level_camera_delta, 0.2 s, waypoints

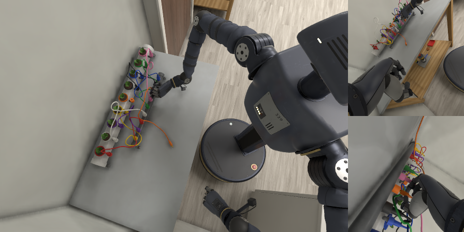R -198 1017 527, -94 17 30, -31 0 -95, 1, tips 18 35 106, 19 57 107, 6 45 63, -10 43 56, -22 42 51. L 129 968 -62, -1 100 0, 67 1 -74, 11, tips 17 -28 107, 18 -65 108, 6 -43 74, -10 -40 66, -21 -39 60. Base. Camera 1106, -5 94 33, 100 5 0

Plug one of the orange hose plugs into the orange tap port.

R501500502501500499501t500498500i500501500m500499500r500500500l500500500 L499500501500500500501t500500500i500500500m500500499r500500500l501500499 B500500500
